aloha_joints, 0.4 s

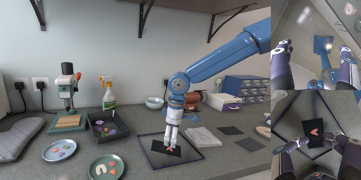R joints 156 35 108 -42 -51 -89, 486 -369 44, 0 0 -100, -21 98 0, 33, tips 0 -26 130, 12 25 130, -12 25 130. L joints 161 0 73 0 -88 90, 547 225 310, 0 0 -100, 0 -100 0, 126, tips 0 75 145, 12 -74 147, -12 -74 147. Torso joints 685. Camera 364 84 380, 53 -80 -29, -82 -56 5
[2.814, 0.000, 1.270, 0.000, -1.529, 1.571, 1.00, 0.000, 0.075, 0.145, 0.012, -0.074, 0.147, -0.012, -0.074, 0.147, 2.729, 0.617, 1.894, -0.740, -0.890, -1.550, 0.26, 0.000, -0.026, 0.130, 0.012, 0.025, 0.130, -0.012, 0.025, 0.130, 0.685]

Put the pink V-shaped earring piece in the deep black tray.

[2.814, 0.000, 1.268, 0.000, -1.529, 1.571, 1.00, 0.000, 0.075, 0.145, 0.012, -0.074, 0.147, -0.012, -0.074, 0.147, 2.716, 0.618, 1.895, -0.754, -0.877, -1.538, 0.26, 0.000, -0.026, 0.130, 0.012, 0.025, 0.130, -0.012, 0.025, 0.130, 0.685]
